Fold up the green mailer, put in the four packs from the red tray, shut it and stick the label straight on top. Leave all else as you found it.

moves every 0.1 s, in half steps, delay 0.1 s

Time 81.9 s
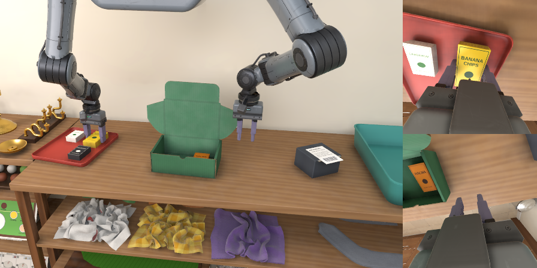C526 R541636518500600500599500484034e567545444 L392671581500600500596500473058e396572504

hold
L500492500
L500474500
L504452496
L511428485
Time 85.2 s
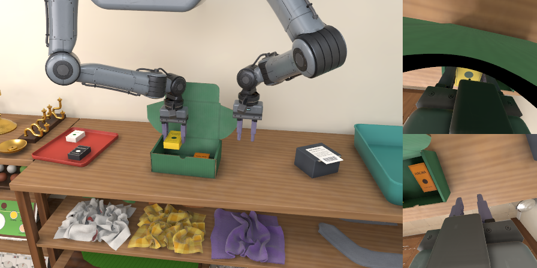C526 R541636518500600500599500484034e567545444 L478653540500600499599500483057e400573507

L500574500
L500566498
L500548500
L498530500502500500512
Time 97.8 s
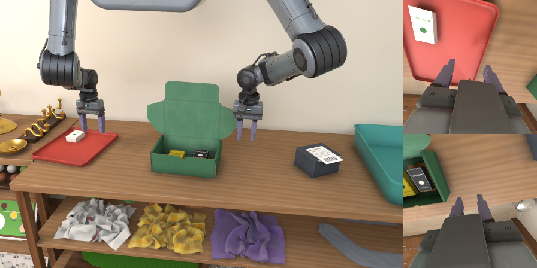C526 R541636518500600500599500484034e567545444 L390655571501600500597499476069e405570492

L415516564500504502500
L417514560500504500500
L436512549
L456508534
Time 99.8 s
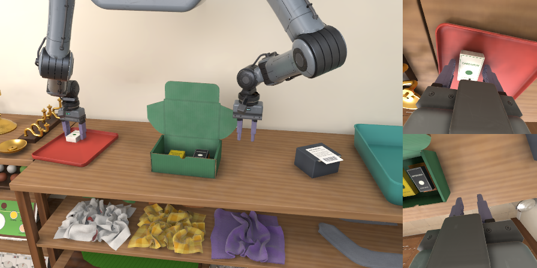C526 R541636518500600500599500484034e567545444 L368671588500600500596500473066e391572515

hold
L500500500500500500497
hold
L500500500500500500497
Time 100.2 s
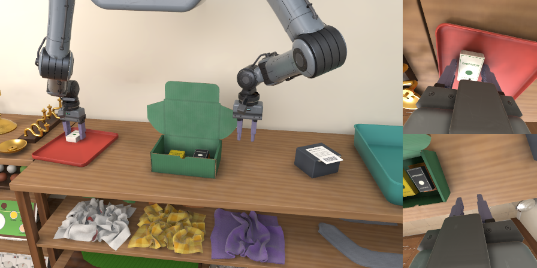C526 R541636518500600500599500484034e567545444 L368671588500600500596500473060e391572515

hold
L500500500500500500497
hold
L500500500500500500497
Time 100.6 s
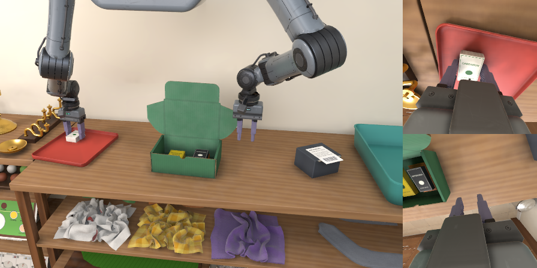C526 R541636518500600500599500484034e567545444 L368671588500600500596500473054e391572515

hold
L500500500500500500497
hold
L500500498500500500497
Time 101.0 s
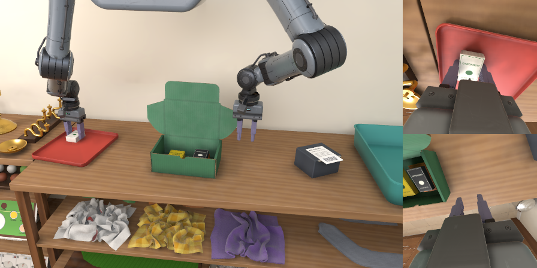C526 R541636518500600500599500484034e567545444 L368671588500600500596500473048e391572515

hold
L500492500
L500474502
L504452498
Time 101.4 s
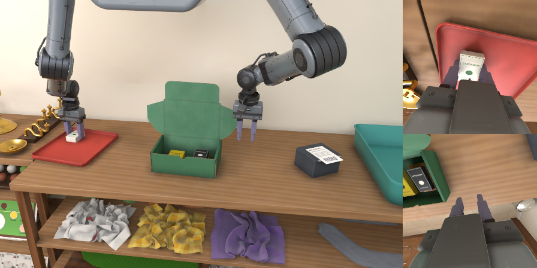C526 R541636518500600500599500484034e567545444 L368670588500600500596500473047e391572515

L516430489
L533426474500498498500
L556452455
L575476440500496500500
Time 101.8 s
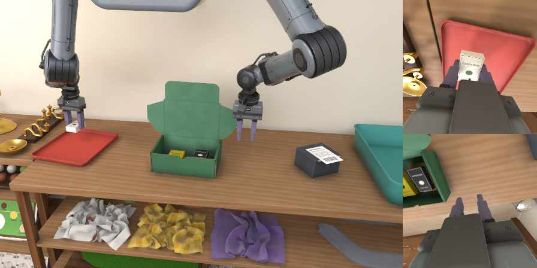C526 R541636518500600500599500484034e567545444 L371657586500600500596500473047e398573508

L585486436
L585490436500496500500
L583490438
L583490438500496500500
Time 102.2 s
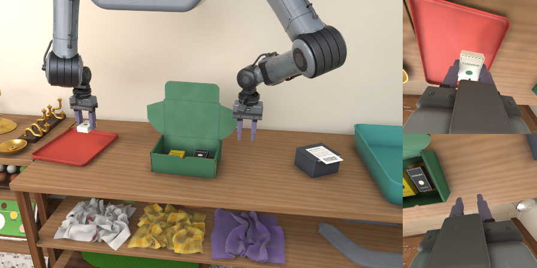C526 R541636518500600500599500484034e567545444 L391652570500600500597500476047e405567486

L583490438
L583490438500498498500
L583488440500496498500
L588488446
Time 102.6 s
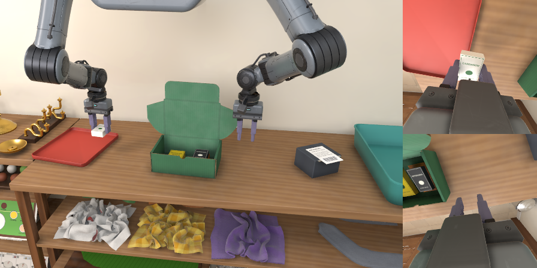C526 R541636517500600500599500484034e567545444 L410650557500600500598500478047e396560473

L592490452500496500500
L596492461
L603492475498498498500
L605492485498498498500
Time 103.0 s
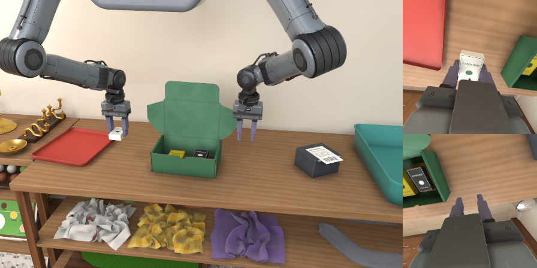C526 R541636517500600500599500484034e567545444 L430648547499600500598501481047e382559480

L607496487
L604500487500498500500
L605502487
L605502485
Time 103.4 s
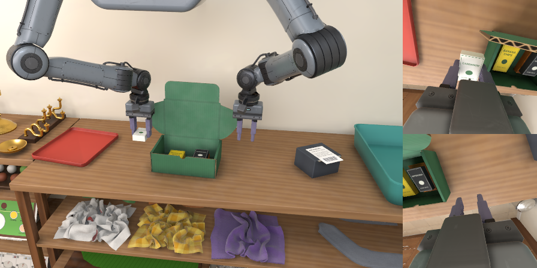C526 R541636518500600500599500484034e567545444 L453647544499600500599501483047e383567499

L605504483
L595504485
L572502489
L544500492
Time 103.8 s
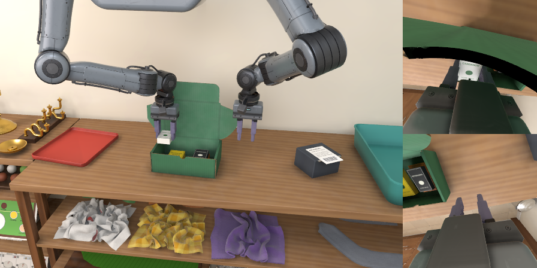C526 R541636518500600500599500484034e567545444 L475648541500600500599500483047e396573509

L518500495
hold
L500500500
hold
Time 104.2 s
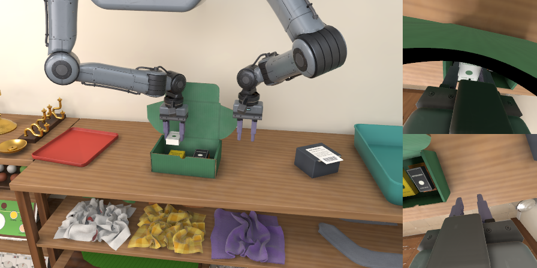C526 R541636518500600500599500484034e567545444 L478648540500600500599500483047e397573510

L500506500
L500522498
L500542498
L500562500
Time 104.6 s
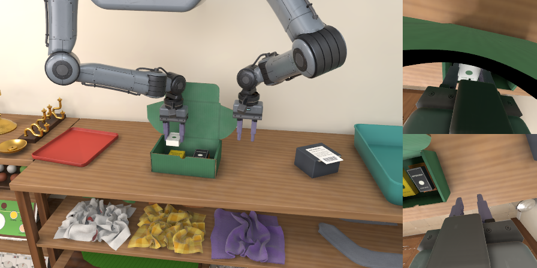C526 R541636518500600500599500484034e567545444 L478650540500600500599500483047e398573509

L500566500
L498550498
L498530498500500500512
L500514500
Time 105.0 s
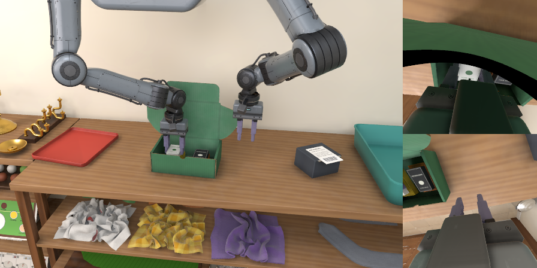C526 R541636518500600500599500484034e567545444 L478664540500600500598500483047e404573505

hold
hold
hold
hold
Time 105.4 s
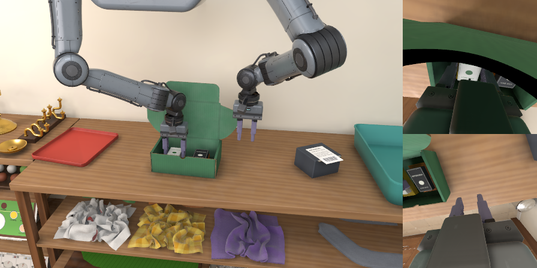C526 R541636518500600500599500484034e567545444 L478665540500600500599500483059e405573505

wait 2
L500478500
L500452500
L498424502
L500406502
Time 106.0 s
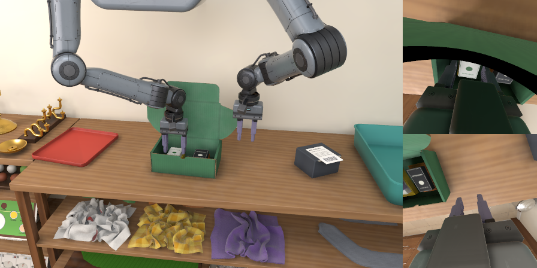C526 R541636518500600500599500484034e567545444 L478658540500600500598500483059e400573507

L500416500
L500442498
L500470498
hold
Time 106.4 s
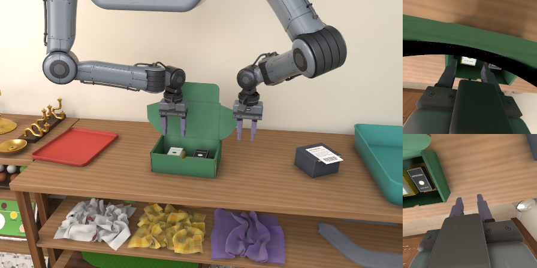C526 R541636518500600500599500484034e567545444 L478642540500600500598500483059e395573513

hold
L502500500
B499500500
B492498500
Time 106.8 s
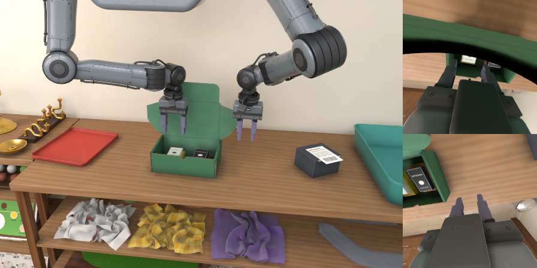C526 R541636518500600500599500484034e567545444 L478641540500600500599500483059e395573513

B480494500
B466489501
B455485501
B448483501
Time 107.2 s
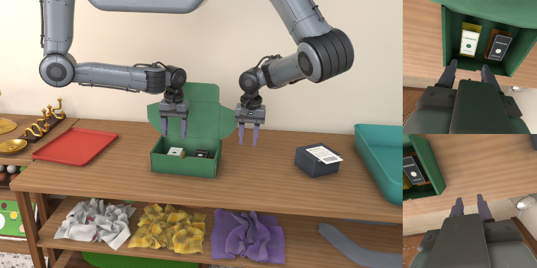C526 R543636504500600500599500484034e569545430 L480641526500600500599500483059e397573499

L500500498 B445482501
B446482502
B451484502
B460487501
